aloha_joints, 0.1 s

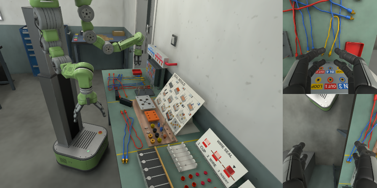R joints 34 -21 71 59 53 -139 -16, 405 -420 187, 0 0 -100, 82 57 0, 126, tips 18 -74 147, 18 74 147, -18 74 147, -18 -74 147. L joints 36 4 38 70 63 -151 -36, 434 455 173, -4 -2 -100, -45 89 0, 22, tips 18 19 146, 18 -19 147, -18 -19 147, -18 19 147. Torso joints 828. Base. Camera 801 -1021 756, -17 83 -52, 97 24 6
[0.628, 0.069, 0.658, 1.225, 1.092, -2.642, -0.630, 0.17, 0.018, 0.019, 0.146, 0.018, -0.019, 0.147, -0.018, -0.019, 0.147, -0.018, 0.019, 0.147, 0.600, -0.363, 1.233, 1.025, 0.931, -2.429, -0.276, 1.00, 0.018, -0.074, 0.147, 0.018, 0.074, 0.147, -0.018, 0.074, 0.147, -0.018, -0.074, 0.147, 0.828, 0.000, 0.000, 0.000]

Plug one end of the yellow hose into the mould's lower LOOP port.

[0.628, 0.150, 0.524, 1.177, 0.915, -2.422, -0.891, 0.18, 0.018, 0.020, 0.147, 0.018, -0.019, 0.147, -0.018, -0.019, 0.147, -0.018, 0.019, 0.147, 0.599, -0.362, 1.234, 1.024, 0.932, -2.430, -0.275, 1.00, 0.018, -0.074, 0.147, 0.018, 0.074, 0.147, -0.018, 0.074, 0.147, -0.018, -0.074, 0.147, 0.827, 0.000, 0.000, 0.000]
